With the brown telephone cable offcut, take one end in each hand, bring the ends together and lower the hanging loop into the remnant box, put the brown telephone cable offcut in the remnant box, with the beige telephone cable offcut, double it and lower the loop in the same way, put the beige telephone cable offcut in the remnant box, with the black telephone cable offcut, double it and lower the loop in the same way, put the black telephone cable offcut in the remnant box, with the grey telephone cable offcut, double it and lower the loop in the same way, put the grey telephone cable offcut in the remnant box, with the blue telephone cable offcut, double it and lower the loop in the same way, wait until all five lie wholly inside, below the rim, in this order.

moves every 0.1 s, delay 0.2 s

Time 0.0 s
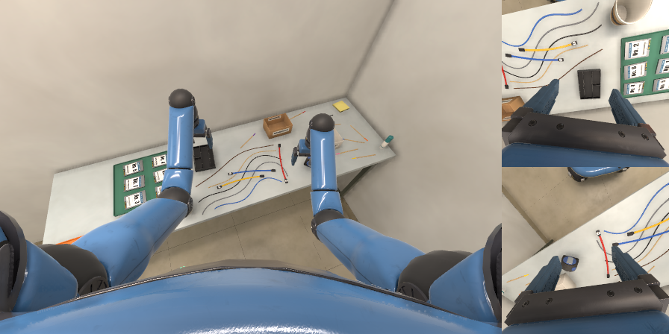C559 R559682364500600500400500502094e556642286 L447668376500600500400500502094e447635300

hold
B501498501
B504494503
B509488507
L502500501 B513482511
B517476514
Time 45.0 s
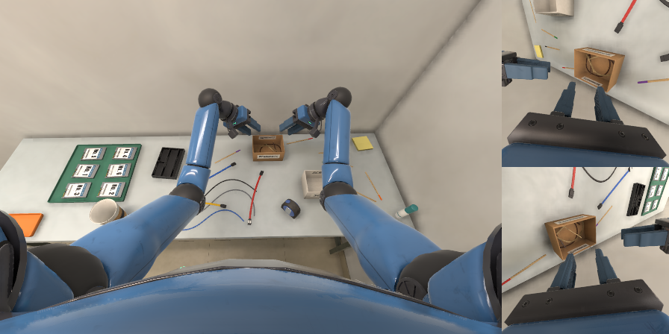C559 R535656386438578513421440488038e562631302 L505656386562577514421561510038e456633302

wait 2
R499501494500500499500 L498501496498498501500
R498503487499500497500 L496503491496495502500
R495505477498501495500 L492505483493491503500
R492507467498502493500 L488507475489487505500
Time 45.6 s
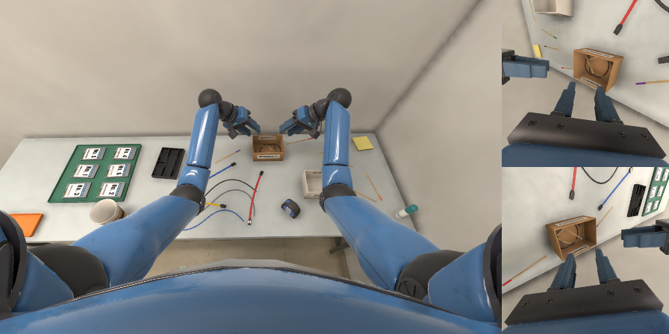C559 R535657382441580512419442489038e561633300 L504657383559579514420559503038e456634301

R491510458499503491500 L484510468487484507500
R490511452499504490500 L483512464486481507500
R490511451500504490500 L482512463486480508500
R490512451501504491496 L482512464487480508497
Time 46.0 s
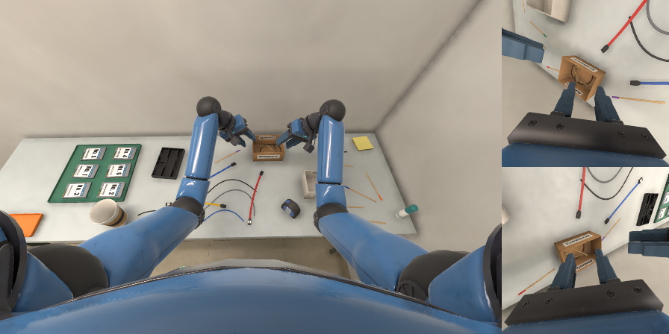C559 R531661366451586513413452494038e557642286 L498661372549586512418551475038e455640291

R490513451500504491500 L482512464490479508500
R489512451500504491493 L482513464492478508494
R489511451499504491500 L483513463493477507500
R490512451498503492500 L482512463495477506500
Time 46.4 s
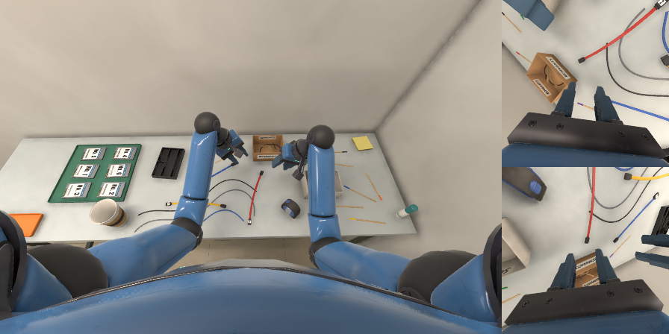C559 R526666342467593518406467500031e553650264 L489667354533594512429533438032e454646278

R490512452498503492500 L482512464496477506500
R490512451497504492495 L482512464496477507495
R490512451497504492500 L482513464496477506500
R490512453497503492500 L483513465496477506500
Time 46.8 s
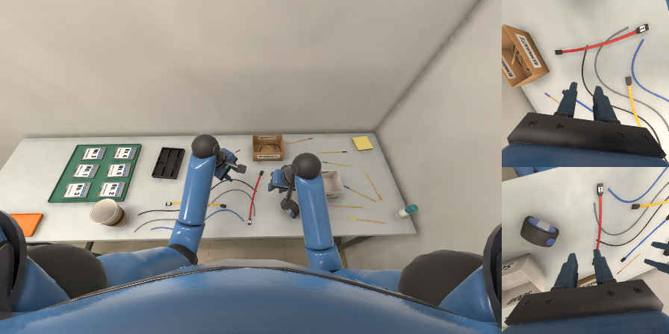C559 R522671323479596516403477506026e555652246 L482672340521597515449524417027e451651262

R491511457497503494500 L485512468496479506500
R493509463497503495500 L487510472497483505500
R495506474498502496500 L490507481498488503500
R497504485 L494505489498492502500
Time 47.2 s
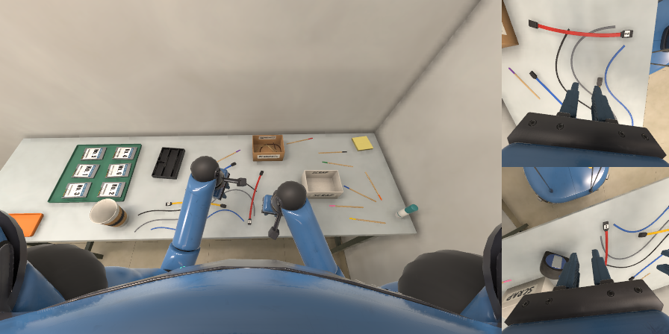C559 R518676303491599513401489512026e562651234 L474677324507599515478516404027e447652248

R498502493499500500500
L500501499
R500500500499500500500
hold
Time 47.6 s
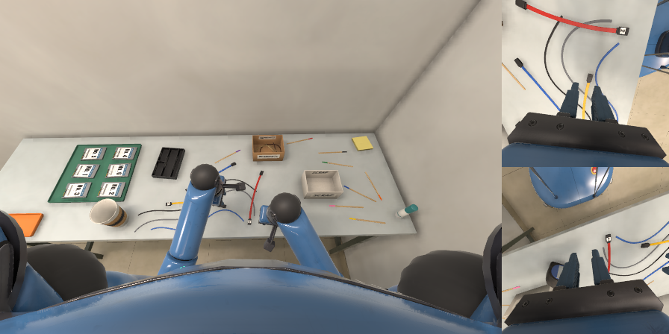C559 R517677300491599513401490513026e564651232 L473678322505599514483515403027e446652245

L500501499
L499508500499501501500
L497516501498502501500
L496526501494503502500
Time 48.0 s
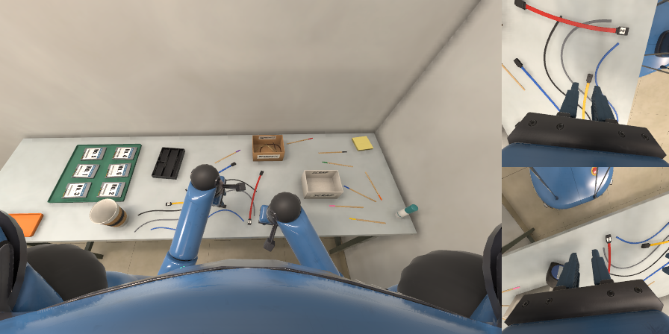C559 R517677300492599512401490513026e564651232 L473680322504599513482514403027e446652245

L495533501491504503500
L495530501493503503500
L497524501495502502500
L499516501
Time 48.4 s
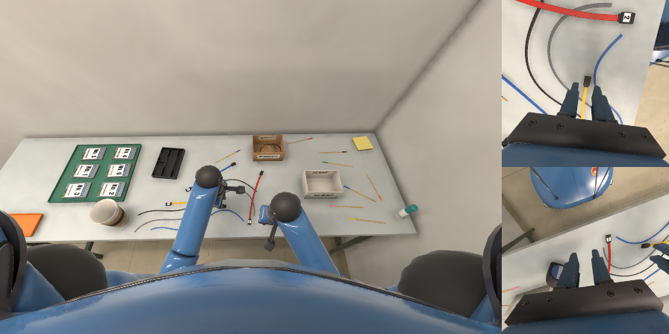C559 R517677300492599512401490513026e564651232 L471693323501600503477503403027e447652247

L499509500
hold
L500500500500500500500
L501500500500500500473
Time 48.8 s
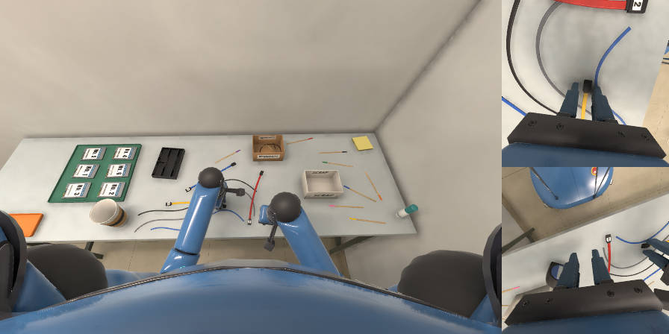C559 R517677300492599512401490513026e564651232 L471698323500600500476501403027e447652247

hold
hold
hold
hold
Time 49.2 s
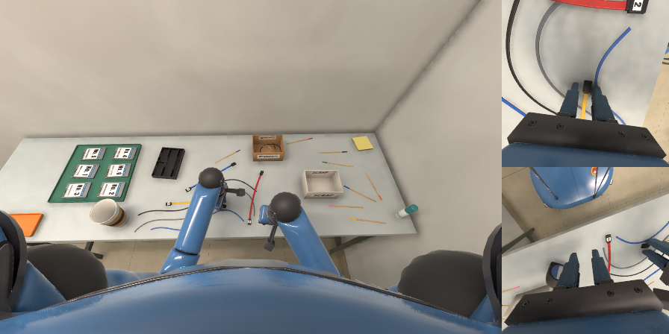C559 R517677300492599512401490513026e564651232 L471698323500600500476501403027e447652247

hold
hold
hold
L498491502
L497482505500498501500
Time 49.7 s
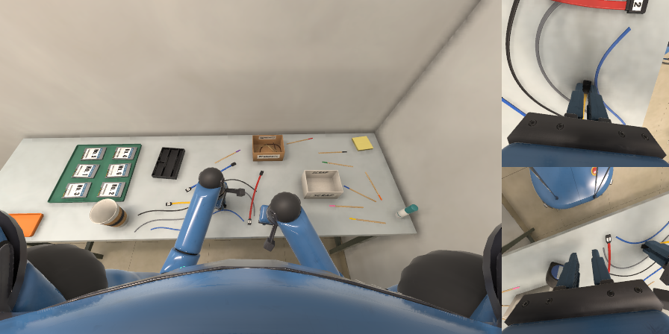C559 R517677300492599512401490513026e564651232 L471698323500600500476501403013e447652247

L495473512503493500500
R499500500 L492468520506489498500
R497500501501500500500 L489470528507485498500
R495500502501500501500 L487477533506481498500
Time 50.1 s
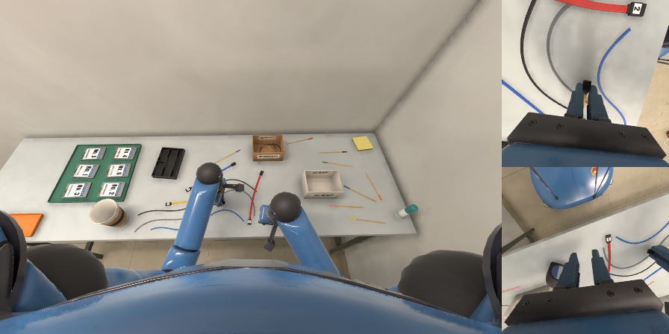C559 R517677300492599512401490513026e564651232 L468687328501600505486506401013e448652251

R491500504 L486487538502477498500
R486501505 L485498540499476499500
R483501506 L485508541496476500500
R481501507499500500500 L484515539493476500500
